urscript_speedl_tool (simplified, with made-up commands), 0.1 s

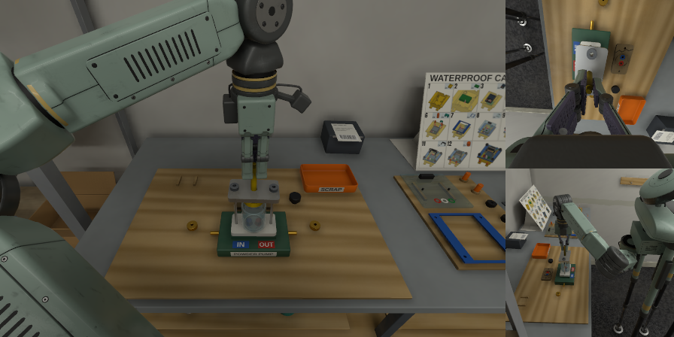R 2 277 346, 0 100 0, -8 0 100, 9. Base. Head 0 39. Camera 1358, 0 63 78, 100 0 0

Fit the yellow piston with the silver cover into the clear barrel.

speedl(in_tool([-0.005, 0.000, 0.037, 0.00, 0.00, 0.00]), a=5)
rq_move(254)
set_base([0.000, 0.000, 0.00])
set_head([0.00, 0.00])
